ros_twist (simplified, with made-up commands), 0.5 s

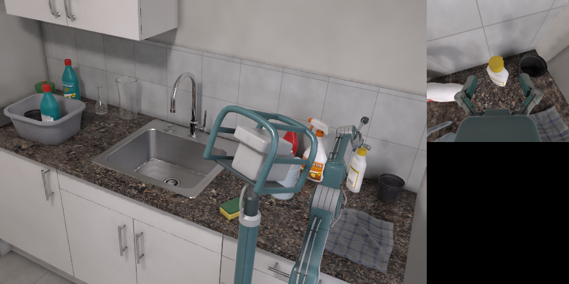R 781 2 1249, 81 -21 -55, -25 -97 0, 70. Base. Camera -881 -142 2088, 78 40 -49, 47 -88 5

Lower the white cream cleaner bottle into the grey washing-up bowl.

twist: {linear: {x: 0.016, y: -0.004, z: -0.014}, angular: {x: -0.01, y: -0.01, z: 0.00}}
gripper: {position: 0.070}
cmd_vel: {linear: {x: 0.000, y: 0.000}, angular: {z: 0.000}}
